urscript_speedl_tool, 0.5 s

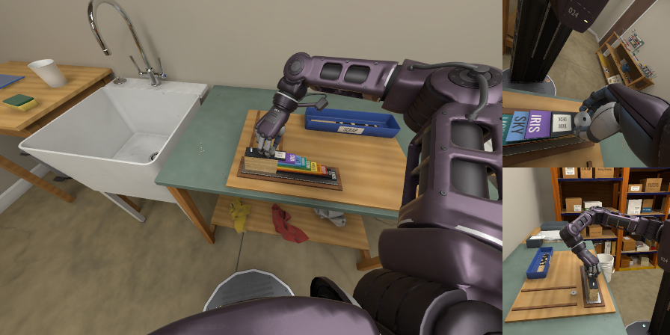R 55 345 337, 0 100 0, -70 0 -71, 22, tips 12 22 105, 20 57 105, 5 56 106, -9 34 55, -18 33 50. Base. Camera 1305, 0 79 62, 100 0 0

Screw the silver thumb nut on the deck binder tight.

speedl(in_tool([0.001, -0.001, 0.001, 0.00, 0.01, 1.17]), a=5)
rq_move(239)
set_thumb([0.004, 0.023, -0.008])
set_index([-0.002, -0.009, -0.002])
set_middle([0.000, -0.009, -0.006])
set_ring([0.000, 0.000, -0.003])
set_little([0.001, 0.000, -0.004])
set_base([0.000, 0.000, 0.000])
